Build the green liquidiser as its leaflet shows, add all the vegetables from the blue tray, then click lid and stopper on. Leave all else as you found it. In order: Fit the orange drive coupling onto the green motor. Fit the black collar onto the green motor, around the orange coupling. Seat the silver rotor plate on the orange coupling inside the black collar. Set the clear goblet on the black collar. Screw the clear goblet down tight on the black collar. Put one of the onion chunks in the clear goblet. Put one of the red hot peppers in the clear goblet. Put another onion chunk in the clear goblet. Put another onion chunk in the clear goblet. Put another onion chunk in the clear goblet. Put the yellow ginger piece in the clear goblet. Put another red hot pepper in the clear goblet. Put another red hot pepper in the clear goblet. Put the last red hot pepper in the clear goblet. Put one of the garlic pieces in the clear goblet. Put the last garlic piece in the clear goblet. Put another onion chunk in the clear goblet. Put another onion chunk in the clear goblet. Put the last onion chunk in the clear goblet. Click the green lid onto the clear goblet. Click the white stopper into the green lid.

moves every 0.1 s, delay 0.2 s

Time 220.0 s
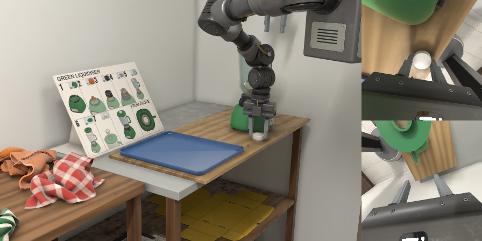C515 R593535728496600496429500571061e651454700 L569624657500600500591500459043e526516637

R510497512
R503499504
hold
hold
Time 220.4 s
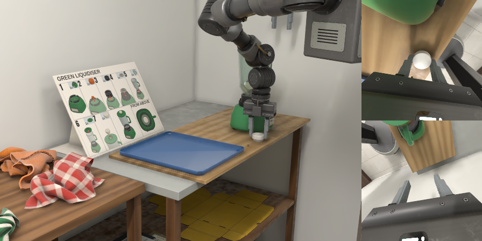C515 R601533738500600500429500571061e652453701 L569624657500600500591500459043e526516637

hold
L500488500
L500473500
L500457502
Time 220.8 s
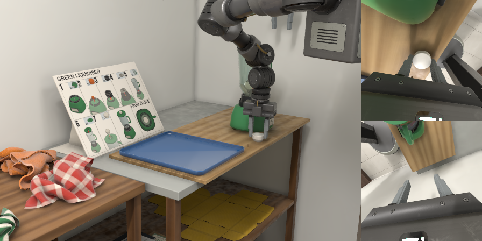C515 R601533738500600500429500571061e652454700 L569624657500600500591500459043e526516637

R500499499 L500449503e494459503
L501444505
L501442506
L500442506
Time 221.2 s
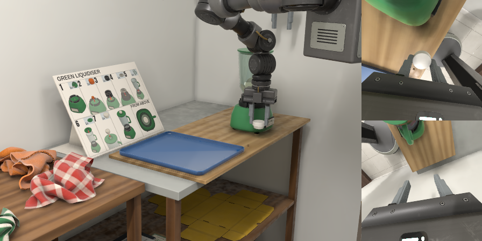C515 R601533738500600500429500571061e652454700 L569610658500600501591500459043e523505637

L500442506e498453496
L500442505e501453495
L500442505e500453492
L500442504
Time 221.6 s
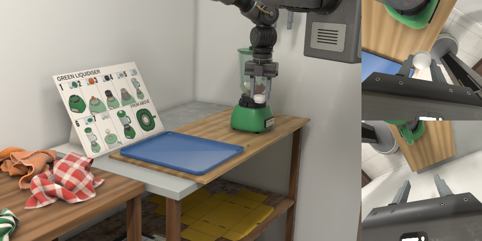C515 R601533738500600500429500571061e652454700 L569586660500600501591500459043e521486637

L501443504
L500443504
L500444507
L500449517e515458490
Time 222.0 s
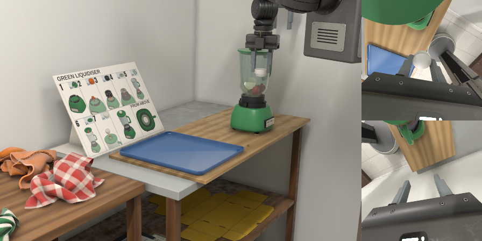C515 R601533738500600500429500571061e652453700 L569562662500600501591500459043e521468633

L501458530e525461496
L501475545e531479508
L501490554e534498518
L500500558e538508524
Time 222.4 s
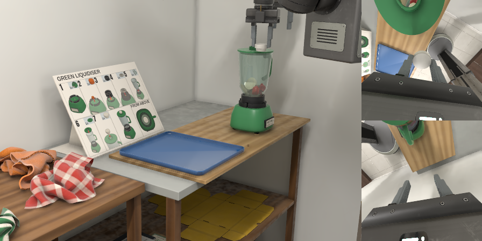C515 R601533738500600500429500571061e652453700 L569542669500600500591500459043e527452629

L500504555
L499504544
L500502530
L500501515
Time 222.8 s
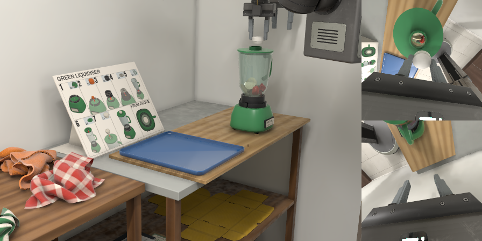C515 R601533738500600500429500571061e652453700 L569539691500600499591499459043e541453637

hold
hold
hold
hold
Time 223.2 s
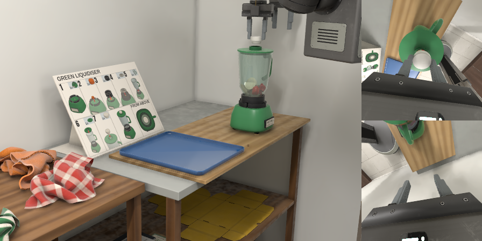C515 R602533738500600500429500571061e652453700 L569540699500600500591500459043e548456641

hold
L500502499
L499505499
L499508499
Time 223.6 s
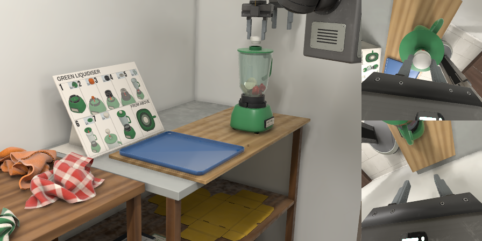C515 R601533738500600500429500571061e652453700 L569540699500600500591500459043e548456640

L499510499
L500511499
L500510500
L500508500
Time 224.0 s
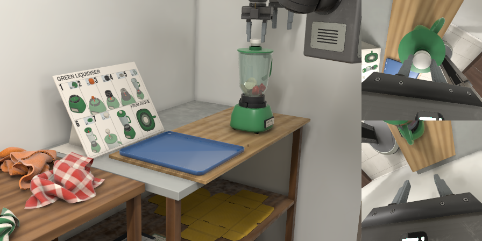C515 R601533738500600500429500571061e652453700 L569543698500600500591500459043e547458641

L500507500
L500510500
L500512500
L500513500
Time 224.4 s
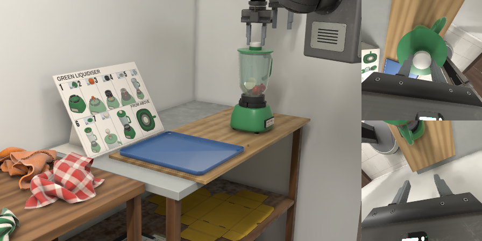C515 R602532738500600500429500571061e652453700 L569545698500600501591500459043e547460641

hold
hold
L500505501
L500499501
L500498501
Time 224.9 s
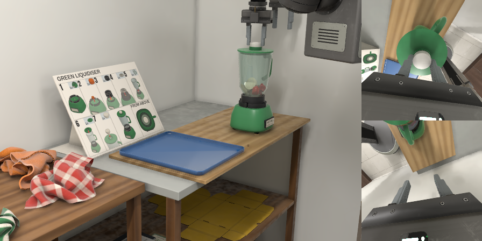C515 R602532737500600501429500571061e652453701 L569546698500600501591500459043e546460642

hold
hold
hold
hold
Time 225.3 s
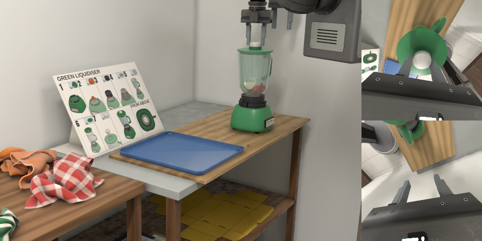C515 R601533738500600500429500571061e652454700 L569546699500600500591500459043e547460642

hold
L500499500500500500515
hold
L500500499
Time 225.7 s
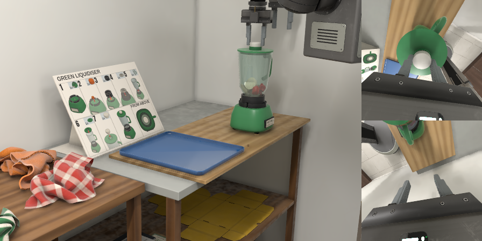C515 R601533738500600500429500571061e652453700 L569546699500600500591500459043e547460642

L501498499
L502488497
L506477493
L518476479e498477489
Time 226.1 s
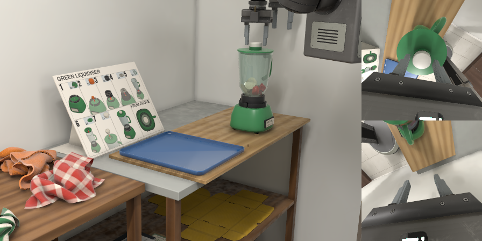C515 R601533738500600500429500571061e652453700 L569545698500600500591500459058e547460642

L531482465
L538487456
L539490454
L539493454
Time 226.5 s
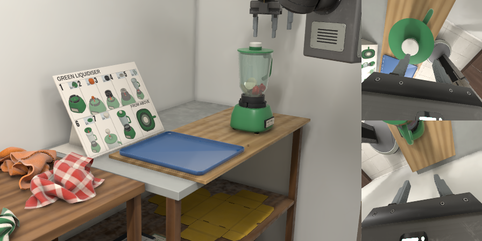C515 R601533738500600500429500571061e652453700 L578536689500600501591500459058e546452638

L537494458e504491496
L530495466e506492497
L522497475e506494499
L512499486
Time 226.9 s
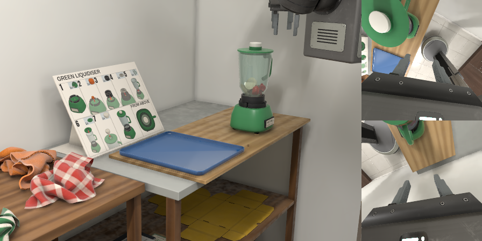C515 R601533738500600500429500571061e652453700 L592533671500600501591501459058e544448635

hold
hold
hold
hold
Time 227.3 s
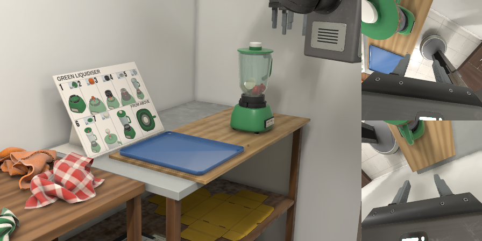C515 R602533738500600500429500571061e652453701 L597533666500600501591501459058e546446635

hold
hold
hold
hold
